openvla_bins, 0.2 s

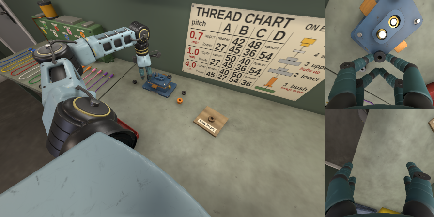R 407 177 173, -1 61 79, -4 -79 61, 112, tips 19 -66 131, 19 66 131, -19 66 131, -19 -66 131. L -95 -178 676, 0 61 80, 29 76 -58, 20, tips 19 18 131, 19 -19 131, -19 -7 131, -19 4 131. Base. Head 47 52. Camera 515, 0 -61 -79

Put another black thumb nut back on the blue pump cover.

128 128 128 128 128 128 255 128 128 128 128 128 128 128 128 128 128 128 128 128 125 130 128 158 168 12 128 128 128 128 128 128 128 128 128 128 128 128 128 128 128 128 128
